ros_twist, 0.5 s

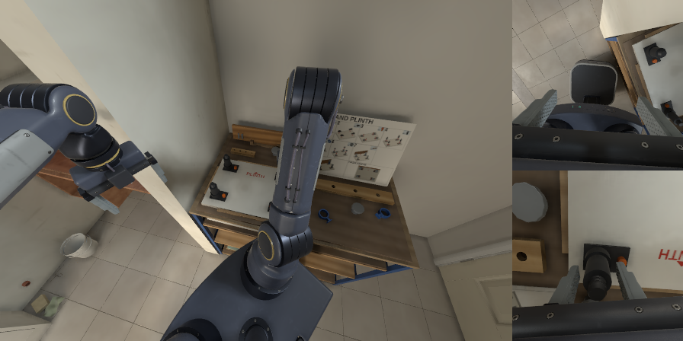R 256 -513 85, 0 0 -100, 77 64 -1, 50. L 377 -15 366, 0 0 -100, 0 -100 0, 110. Base. Head -46 52. Camera 24 -56 727, 42 -44 -79, -73 -69 0

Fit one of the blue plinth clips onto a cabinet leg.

right_twist: {linear: {x: 0.000, y: 0.000, z: 0.063}, angular: {x: 0.00, y: 0.00, z: 0.00}}
right_gripper: {position: 0.050}
left_twist: {linear: {x: 0.001, y: 0.000, z: 0.000}, angular: {x: 0.00, y: 0.00, z: 0.00}}
left_gripper: {position: 0.110}
cmd_vel: {linear: {x: 0.000, y: 0.000}, angular: {z: 0.000}}
head: {pan: 0.00, tilt: 0.00}
